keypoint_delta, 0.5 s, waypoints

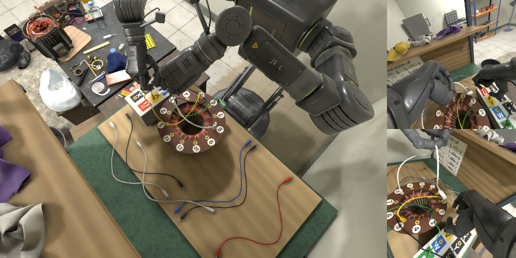R -145 560 391, 33 94 -11, -31 0 -95, 15, tips 17 26 106, 17 68 107, 7 44 74, -10 40 66, -22 39 60. L -83 443 309, -37 91 17, 73 17 66, 0, tips 18 -40 107, 20 -51 108, 6 -45 63, -10 -43 56, -22 -42 51. Base. Camera 832, -2 93 37, 100 2 0

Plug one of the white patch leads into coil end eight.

R501500499499500497502500505t499500500i500500500m500500500r500500499l500500499 L501500499503501503497499497t501483488i503516488m500500500r500500500l500500500 B500500500
